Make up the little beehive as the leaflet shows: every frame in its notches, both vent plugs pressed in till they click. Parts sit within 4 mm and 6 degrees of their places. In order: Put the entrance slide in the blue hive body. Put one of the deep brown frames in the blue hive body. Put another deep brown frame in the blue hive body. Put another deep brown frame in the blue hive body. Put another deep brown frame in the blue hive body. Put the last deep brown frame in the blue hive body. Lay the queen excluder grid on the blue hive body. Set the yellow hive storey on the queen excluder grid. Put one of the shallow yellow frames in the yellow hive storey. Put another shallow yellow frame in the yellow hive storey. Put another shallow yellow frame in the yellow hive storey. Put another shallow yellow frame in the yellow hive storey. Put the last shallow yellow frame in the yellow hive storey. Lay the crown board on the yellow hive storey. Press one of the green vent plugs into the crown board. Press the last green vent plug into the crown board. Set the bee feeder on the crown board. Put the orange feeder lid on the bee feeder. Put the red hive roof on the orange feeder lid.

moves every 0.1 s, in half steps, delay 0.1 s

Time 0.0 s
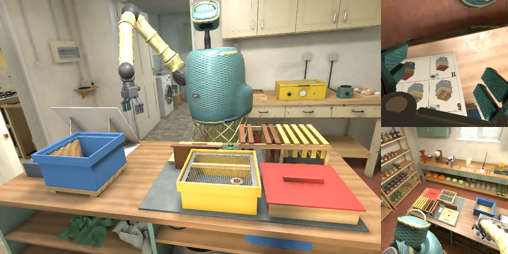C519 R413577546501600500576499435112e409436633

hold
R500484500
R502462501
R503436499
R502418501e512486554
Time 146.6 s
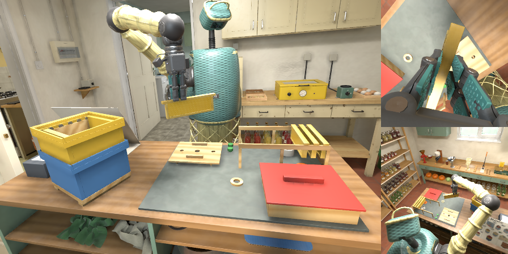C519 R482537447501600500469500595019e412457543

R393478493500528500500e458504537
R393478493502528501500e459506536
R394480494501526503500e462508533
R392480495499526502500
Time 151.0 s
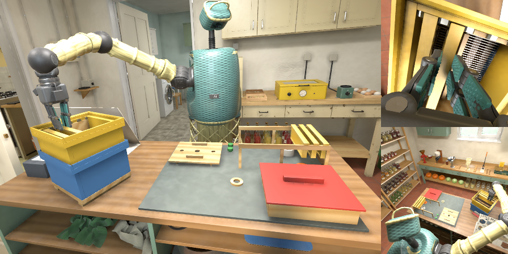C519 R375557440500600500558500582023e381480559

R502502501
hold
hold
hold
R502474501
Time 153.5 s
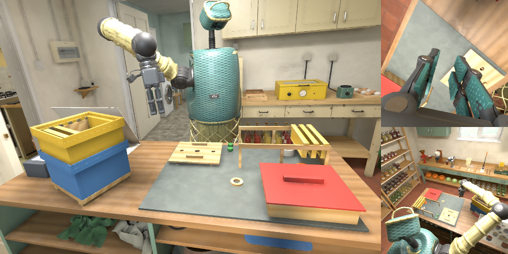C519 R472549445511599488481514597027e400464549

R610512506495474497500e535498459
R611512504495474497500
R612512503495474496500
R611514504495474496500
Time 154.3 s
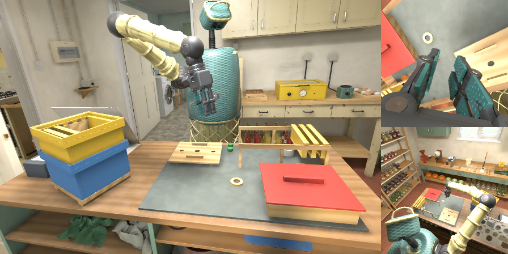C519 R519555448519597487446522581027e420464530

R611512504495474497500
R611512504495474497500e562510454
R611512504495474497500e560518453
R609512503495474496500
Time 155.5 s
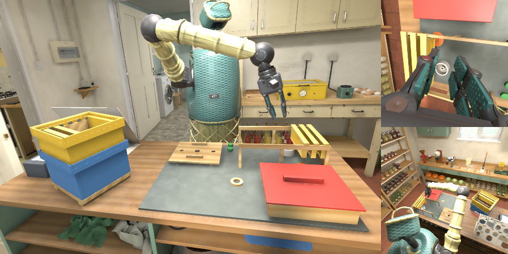C519 R590563452531595491412532536028e467475504

R598528503495478497500e574542471
R581538503496480498500
R559542502496486498500
R533538500496492498500
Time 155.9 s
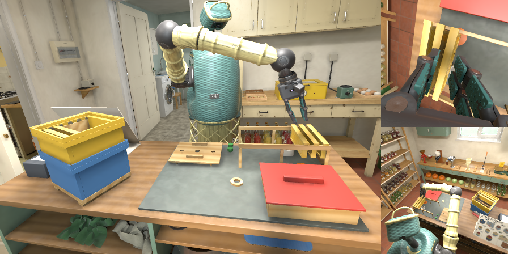C519 R608571452533594493408534522027e481483499

R513528500
R504516500
R502506501
hold
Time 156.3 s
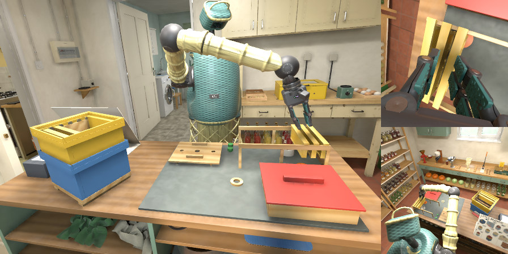C519 R610575452534594493408534520028e483485498

hold
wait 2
R498500499
R496502500
hold
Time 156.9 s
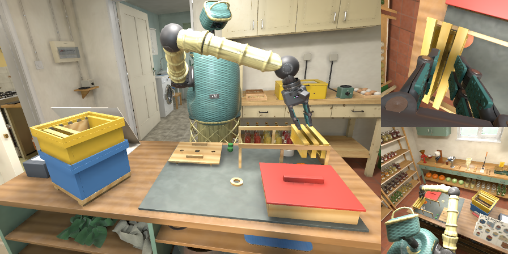C519 R609575452534594493408534520028e482485498

R500500500
hold
hold
R502520501501498498500
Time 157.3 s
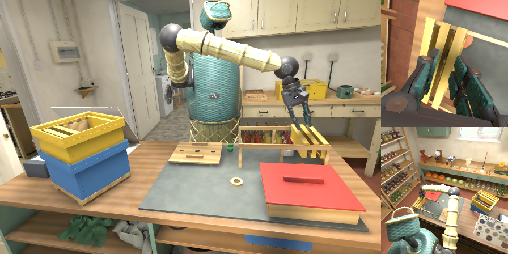C519 R609575452534594493408534520027e482485498

R502540501
R502548501e503526488
R502542501e504520491
R501532503e503516493
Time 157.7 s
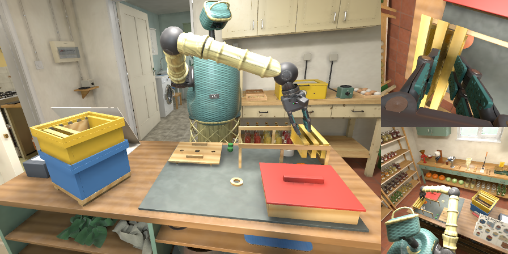C519 R610583452534594494408535520027e483490496

R500520500
R500514500
R500512500
R497508501499500502500
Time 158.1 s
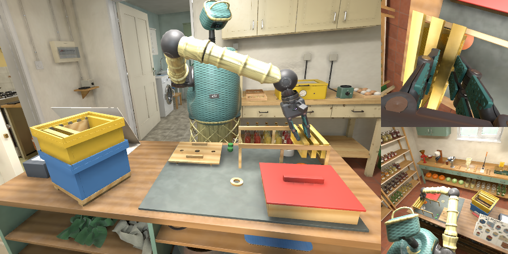C519 R610587452534594493408535520027e484492495

R496502500500500504500
R496500503
R497500501501500503500
R497500501502500505500
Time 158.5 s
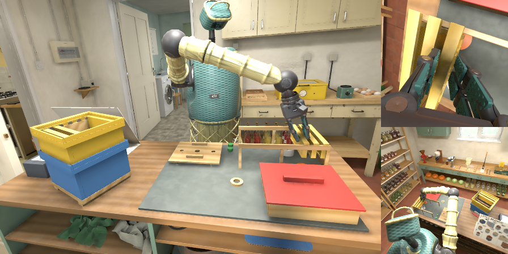C519 R609588453533594494408533520027e484491495

R498498499502500510496
R502498501504500515500
R503498499504500520500
R504498500504500524500
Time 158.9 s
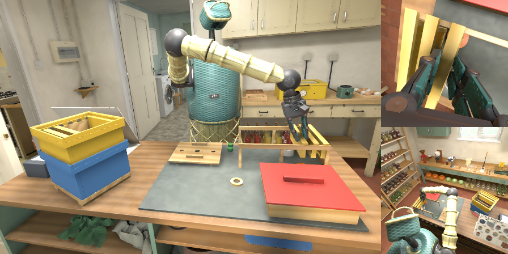C519 R609588453525597496405525520023e491490496

R505496498505500527500
R506496501506500525500
R506496501505500522500
R506498501502500514500
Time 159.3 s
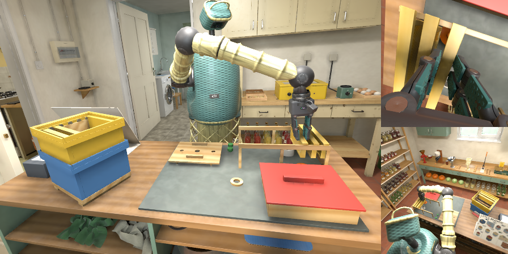C519 R610587452507600500402507521024e503489498

R507498499500500509500
hold
hold
hold
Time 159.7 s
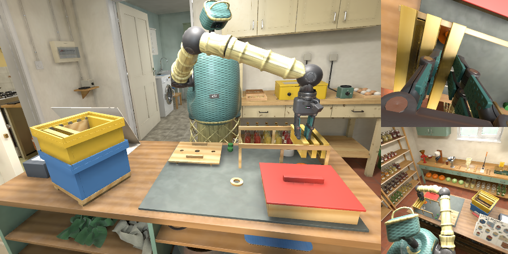C519 R611587452501600500402501521023e507489499

R500500500500500500486
hold
R500502500
hold
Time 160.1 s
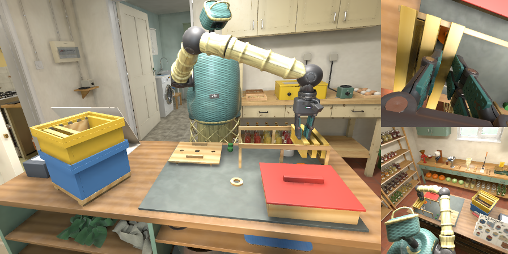C519 R611587452501600500402501521019e507490499

hold
hold
R500480500e493496501
R500456500e491486505
R500426500e492470512
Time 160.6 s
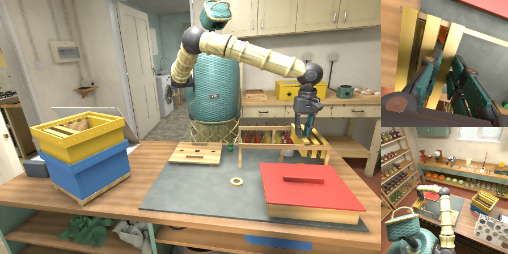C519 R611583452501600500402501521019e506488499

R499406502e492460516
R493402501500502500500
R482408500500506500500
R453422500502512501500
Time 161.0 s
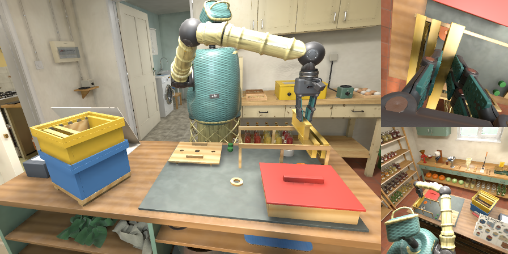C519 R609563452501600500403501523019e503478503

R427434500503518499500e430456516
R405448499501522498500e413458516
R396462499502524501500e409460519
R394470500502526501500e410464521
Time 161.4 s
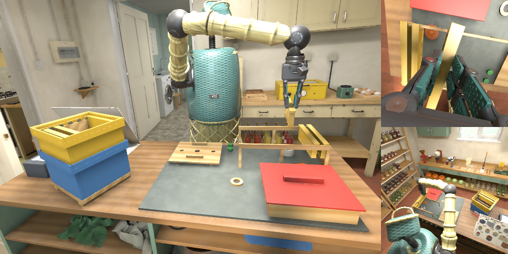C519 R590552452502600500407502537019e486469507

R391476501502528501500e411466524
R389480500502528501500e412470527
R387482499502528501500e414474527
R390486498502526501500e416478531
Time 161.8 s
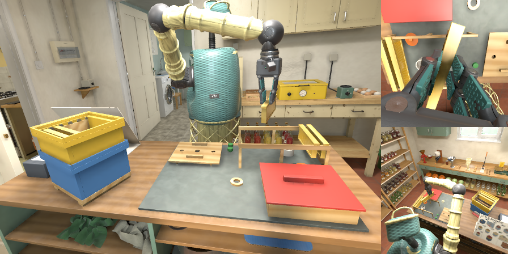C519 R567547452502600500417501555019e466462513

R390486498502526501500e417480534
R390486498501528503500e419482535
R387486499501528503500e422484538
R389486500502528501500e423486541
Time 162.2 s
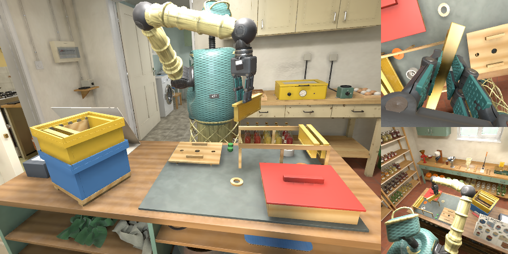C519 R543544451501600500429501571019e448458521

R390486498502528501500e426488540
R390484498499526502500e427490541
R390486498499526502500
R390484498502528501500
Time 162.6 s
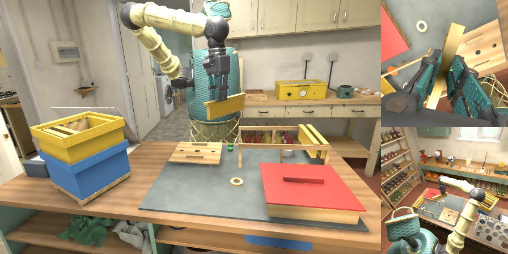C519 R520541451501600499445501583019e432456530

R392484499502528501500
R392486499500526500500e436500545
R392486499499526502500e437506543
R391484497501526503500
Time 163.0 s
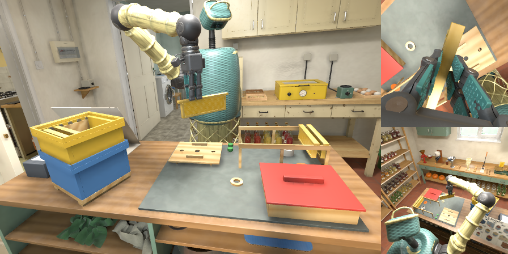C519 R496538450501600500463501593019e418456540

R393484497502526501500
R393484497500528500500
R392484499499528502500e451508543
R390484498499528502500e452512541
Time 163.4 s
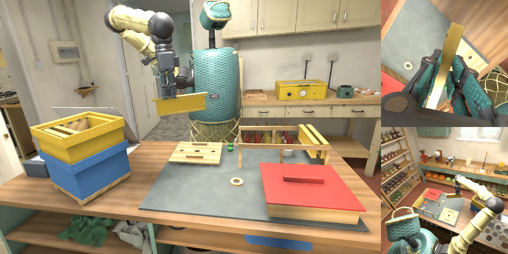C519 R473535450501600500483501598019e407457549

R390486498501526503500e455510538
R392486499502526501500e460510536
R392484499500528500500e462510537
R393484497499526502500e466512535
